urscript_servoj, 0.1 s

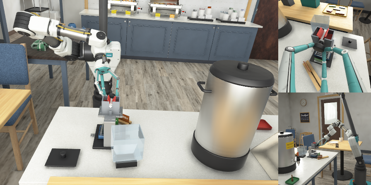R joints 146 30 -102 125 -108 73 28, 602 12 183, 74 14 -66, -14 -92 -36, 28, tips 0 -49 201, 7 1 199, -5 1 200. Torso joints 142. Base. Camera 1565 -13 700, -88 17 -45, 15 99 8
servoj([2.5453, 0.5276, -1.7862, 2.1772, -1.8861, 1.2755, 0.4927])
rq_move(214)
set_thumb([0.000, -0.049, 0.201])
set_index([0.007, 0.001, 0.199])
set_middle([-0.005, 0.001, 0.200])
set_torso([0.142])
set_base([0.000, 0.000, 0.0000])

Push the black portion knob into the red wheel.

servoj([2.5237, 0.5720, -1.7884, 2.2169, -1.9417, 1.2269, 0.5633])
rq_move(236)
set_thumb([0.000, -0.027, 0.199])
set_index([0.003, -0.014, 0.195])
set_middle([-0.002, -0.014, 0.196])
set_torso([0.143])
set_base([0.000, 0.000, -0.0004])
